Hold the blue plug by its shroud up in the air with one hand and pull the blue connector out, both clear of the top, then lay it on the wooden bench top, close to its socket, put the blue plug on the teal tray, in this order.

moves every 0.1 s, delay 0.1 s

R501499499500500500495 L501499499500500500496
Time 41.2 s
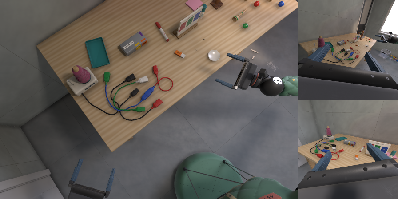C578 R581700331410507542539473588110e756702301 L455680232527507596596508472110e466747079

R499499499500499501500 L502500501
R496500499501497502491 L503501504499501501492
R490503497502494503500 L506503509497502502500
R483505496502491504495 L509507515495502502496
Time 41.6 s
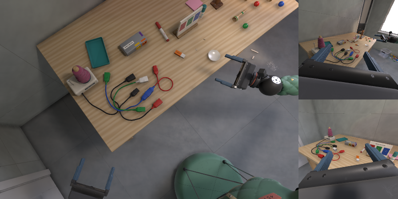C578 R579700331408505539537473589101e756704302 L455681233528508596595508471101e465747079

R477507495503487504500 L511511520494502503500
R473508493503484503496 L513512523493503503495
R473508493503484502500 L513512523492504503500
R475508493503484500500 L513512522492504503500
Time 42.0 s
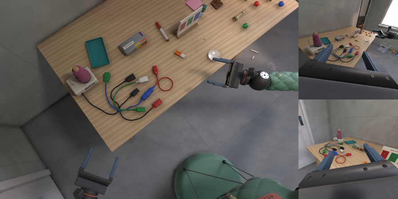C578 R568704329402499520519471594092e749710306 L460686243532519593594509466092e457736081

R478508494503485499495 L512511521493503503496
R481507495503487498500 L511508518495503503500
R484507495503489497500 L510507515495503503500e479459508
R486506495502490496496 L508507513495502502495
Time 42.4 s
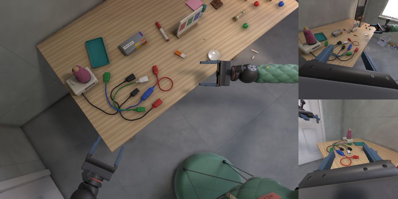C578 R558708327400500499499466594087e739704315 L465691252536529589591509460088e447720085

R488505496502492496500 L507506511496501502500
R491504498502493496500 L507505510497501502500
R492503497501494496500 L507504509497502502500
R491503497501494496500e483487511 L506504508497502502500e489475512
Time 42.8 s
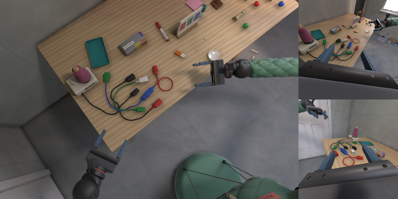C578 R552710325401506486485464592083e733694321 L467695258537536586590509458083e440705088

R491504497502494496496e482489511 L506504508497501501495e491489515
R490505498502494496500 L507504509497501501500e492505519
R490504497501493496500 L507505509496502502500e494523524
R490504497502493495500e479486511 L507505510496502502500e496536529
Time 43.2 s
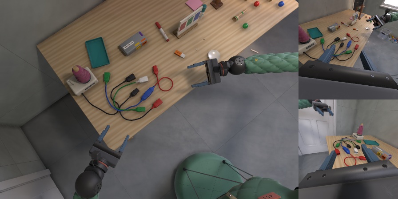C578 R547713324403512477474463589079e726687326 L470697262538541583589509455078e436698093

R489505497502493494494e477485512 L507505512496502502496e497540532
R483508495502491492500e467476515 L510508516495503503500e498547542
R478511495503489490495e456468518 L512511521493503503495e497542549
R474513495503487488500 L514513525492503503500
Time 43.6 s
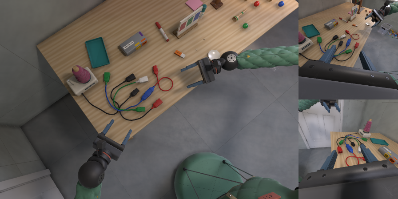C578 R540717323409523466459464584068e716679331 L473701269540548578587509451069e435713105

R474514495503488486495 L513512525492504504496
R474513495503490485500 L514512524493504504500
R474513495504491485496 L514512523493503504495
R474513495504492485500 L514512522492503504500
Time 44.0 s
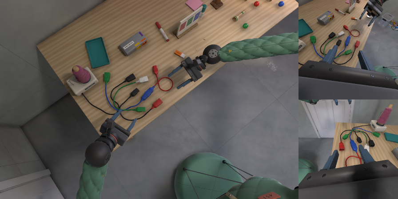C578 R528724321423543452438472574059e694663338 L479708281541559569583507445060e433723127

R473513496505494484495e434464502 L514512524492504504495
R474514497505496483500e433460497 L513512525492504503500
R476513498506497483496 L513512524492504503496
R477512498506499483500 L514512523492504504500
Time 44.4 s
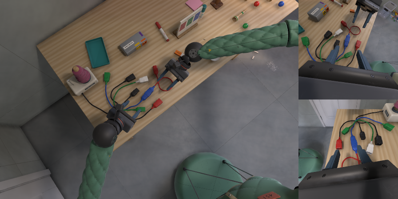C578 R516731320441563449427484566050e668646338 L484714292542569559579504439051e434728146

R478511498507500483500 L513511523493503504500
R481510499507501485500 L512510522493503504500
R483508499506502487500 L511509519494503503500
R490505499504501491500 L508506513496502502500
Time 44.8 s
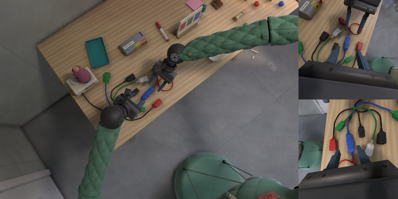C578 R506736319458579456425497566050e643631332 L489720302541578548576501435051e435729164

R495502499503501495500 L505502507498501502500
R498500500502501497500e487506499 L504500503499500501500
hold
hold
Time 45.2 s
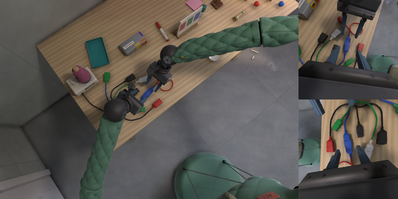C578 R504737319464584459425500566050e633626329 L491722305540580545575500434051e437730170

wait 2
L501498500
R502498499 L501497500
R503497499 L502496500
hold
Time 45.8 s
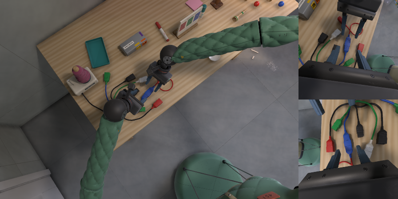C578 R504738319464584459425500566050e633626329 L491722305540580545575500434051e437730170

hold
hold
R499501498
R498505496
R496511493
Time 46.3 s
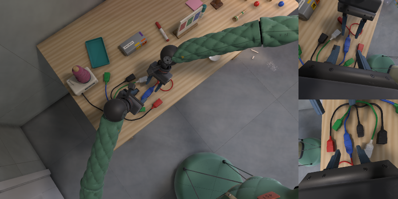C578 R504738319464584459425500566050e633626329 L491721305540580545575500434051e437729171

R494516491
R493518490e482518501
R494516491e483518501
R496512493e485516501
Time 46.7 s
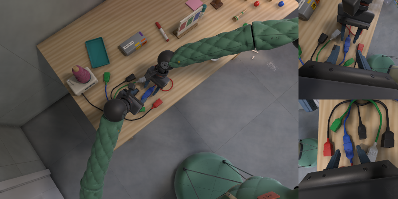C578 R501745316464584459425500566050e629630329 L491721305540580545575500434051e437730171

R498507495e489515502
R499503497e492513502
R501500499e494509501
Re495508501
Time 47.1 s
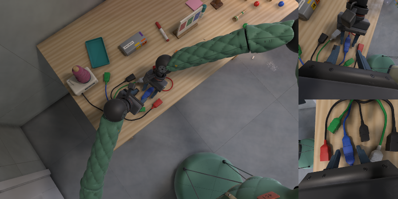C578 R499749314464584459425500566050e626633329 L491721305540580545575500434051e437729171

R501498499500499500460
R501498499500499500460
R501498500500500501460
R501498500500500501460
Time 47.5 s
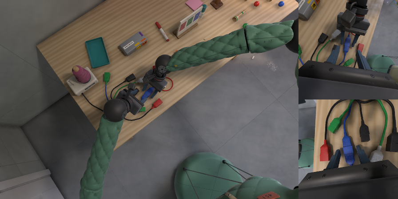C578 R499749313464584459425500566040e626633329 L491721305540580545575500434051e437730171

R501499500500500500500
R501499499
hold
hold
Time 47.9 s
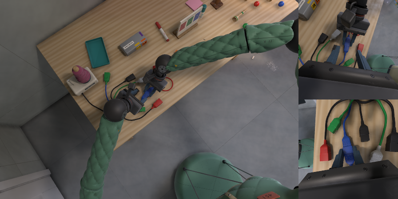C578 R499749314464584459425500566028e626633329 L491721305540580545575500434051e437730171

R502495500
R502489501
R502480502
R503474502e502493498
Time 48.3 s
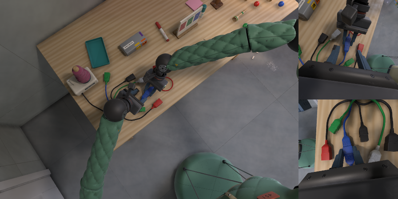C578 R499746314464584459425500566028e627632329 L491721305540580545575500434051e437730171

R504471502e503492498
R504471502e503492498
R503479502
R502486501
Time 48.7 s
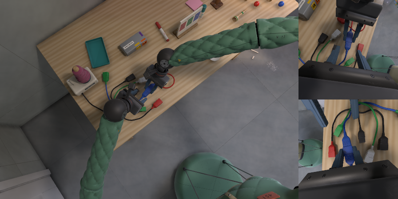C578 R500735315464584459425500566028e630625327 L491721305540580545575500434051e437729171

R501493500
hold
hold
hold
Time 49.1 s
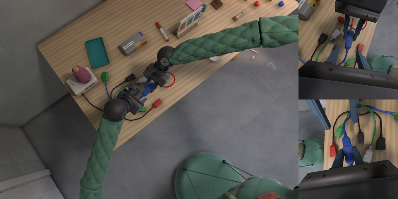C578 R500733315464584459425500566028e631623327 L491721305540580545575500434051e437730171

hold
R502498500
L502500500
L504503502
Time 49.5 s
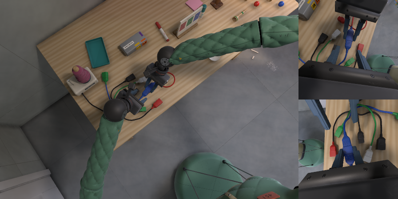C578 R500733315464584459425500566028e631623327 L491721305540580545575500434051e437729171

L506508505
L508513508
L510516509
L511517509
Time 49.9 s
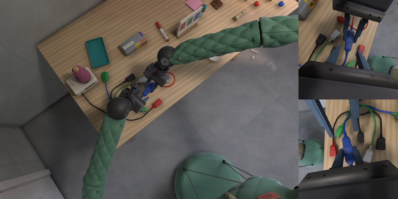C578 R500733315464584459425500566028e631623327 L494726308540580545575500434051e438732172

L510515509
L506509506
L503504503
hold
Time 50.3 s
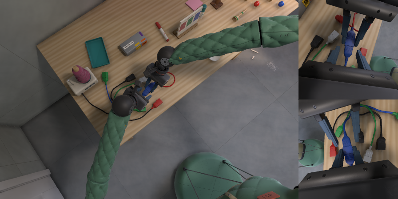C578 R500733315464584459425500566028e631623327 L497732311540580545575500434051e440735175

hold
L502498499499500500460
L502498499499500500460
L501498500500500501460
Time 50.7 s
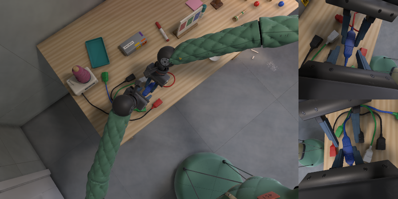C578 R500733315464584459425500566028e631623327 L497732311540580545575499434050e440735175

L501498500500500501460
L501498500500500500500
hold
hold
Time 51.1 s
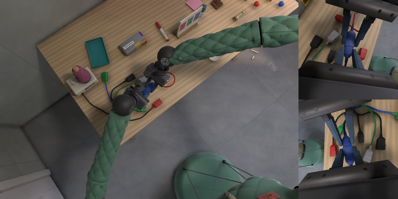C578 R500733315464584459425500566028e631623327 L497732311540580545575500434024e440735175

R501498499
hold
hold
R502498500 L501499498
R503498501 L499499497
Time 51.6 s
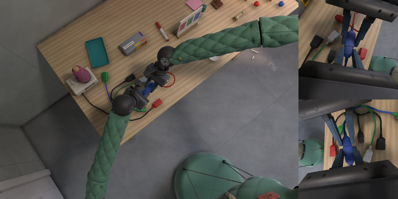C578 R500733315464584459425500566028e631623327 L497732311540580545575500434024e440735175

R504498503 L497499494
R506498506 L494498492
R508498509 L492498490
R509498510 L491498489
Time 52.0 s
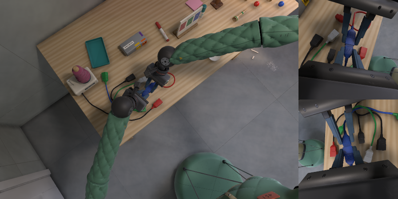C578 R501733316464583458425500566028e632624328 L495733310540580545575500434024e440735173

R506497505 L495498493
R504499503 L498499496
R502499501 L499499498
hold
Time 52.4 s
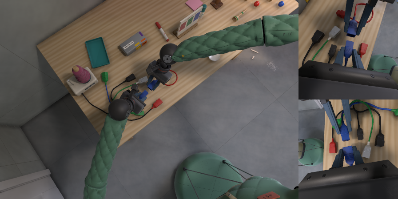C578 R503733318464584459425500566028e634624328 L493732307540580545575500434024e439734170

hold
hold
hold
L503503500
L504510502
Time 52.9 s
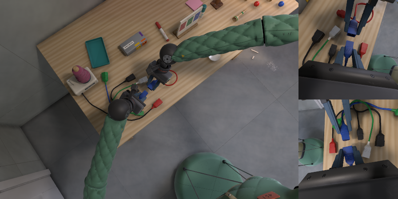C578 R503733318464584459425500566028e634624328 L493733307540580545575500434024e439734170

L505520504
L506527505
L506527505
L505522503
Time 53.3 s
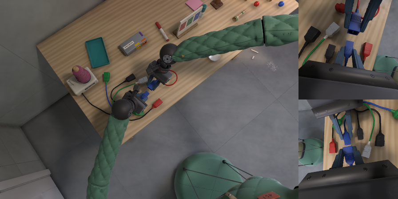C578 R503733318464584459425500566028e634624328 L495743309540580544575500434024e440738169

L503512501
L502505500
L501501500
hold
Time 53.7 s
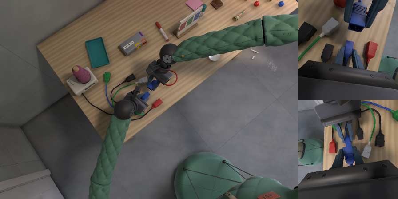C578 R503733318464584459425500566028e634624328 L496749309540580545575500434024e442740169

hold
hold
L501498500500500500518
hold
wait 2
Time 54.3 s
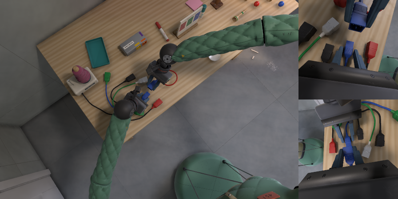C578 R503733318464584459425500566028e634624328 L495749310540580545575500434042e442741169

hold
hold
L501496498
L499491496
L496483493500500500503
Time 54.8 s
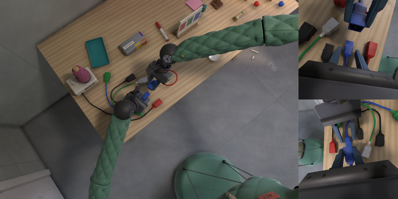C578 R503733318464584459425500566028e634624328 L495748309540580545575500434042e442740168

L493474489
L490468482500500501506
L489466475
L488467471
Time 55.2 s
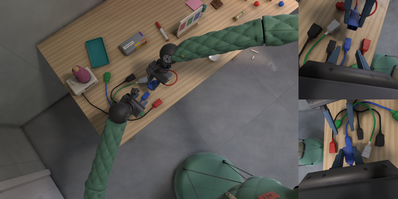C578 R503733318464584459425500566028e634624328 L491737303539580545575500434048e439735165

L489471469
L491475473
L494482480
L498490490500501500503
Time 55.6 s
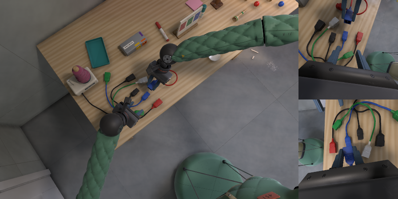C578 R503732318464584459425500566028e634624328 L486725291539580545575500434048e434728154

L500496496
hold
hold
hold
hold
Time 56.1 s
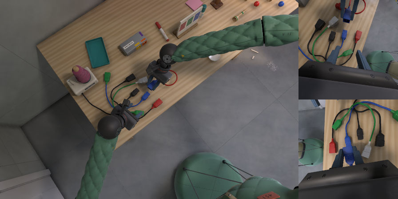C578 R503733318464584459425500566028e634624328 L486724289540580545575500433051e433726152

hold
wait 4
R501493500500501500500
R500485501500503500500
R499473501500505500500e498488494
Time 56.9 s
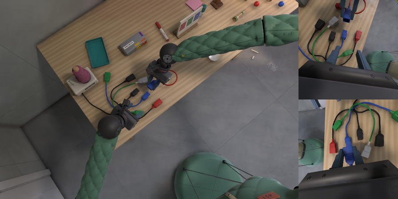C578 R503731318464584459426500567028e634624328 L486724289540580545574500433051e433726152

R498462502500506500500e499482491
R495456504500508500500e498479489
R491454506500510500500
R484459510500513500500
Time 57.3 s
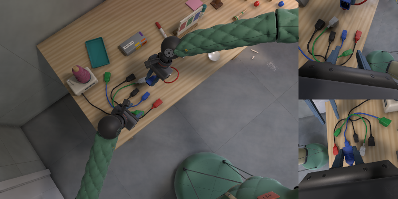C578 R501715320459584463433500575028e636613323 L486724289540580545575500433051e433726152

R478465515500515499500e484490490
R472476519500517499500e477499493
R468485521501518500500e470501492
R465491523501519500500e465507493
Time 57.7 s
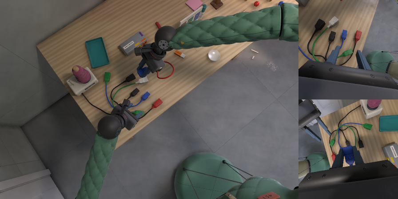C578 R489702327453584474453501588028e632606318 L486724289540580545574500433051e433726152

R464496524501518500500e463513494
R464499524501518500500e461518495
R464498524501518500500e463523498
R464498524501518500500e462525497
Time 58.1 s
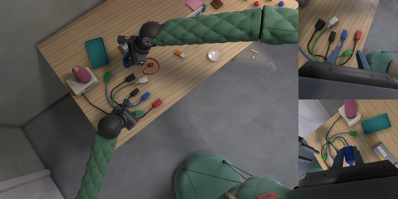C578 R473701338449585488479501598028e619607314 L486724289540580545574500433051e433726152

R464499526501519500500e458527495
R464499525501519500500e457529493
R464499524501518500500e458535494
R465499523501518500500e456538492
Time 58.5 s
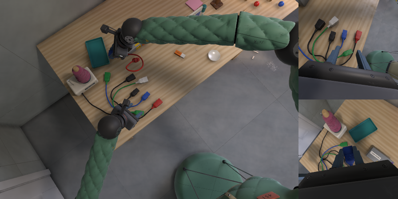C578 R456701349448585503507501600028e604615312 L486724289540580545575500433051e433726152

R465501524501519500500e454543490
R467505523501518500500e453549489
R470512522501518500500e452554486
R474520519501517500500e453559484
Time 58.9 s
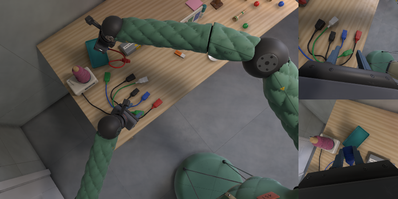C578 R440703360451586517534501594028e588629308 L486724289540580545575500433051e433726152

R479528516501516500500e455562482
R486536511501513500500e464561484
R493543507501509500500e470559487
R499548503501506500500
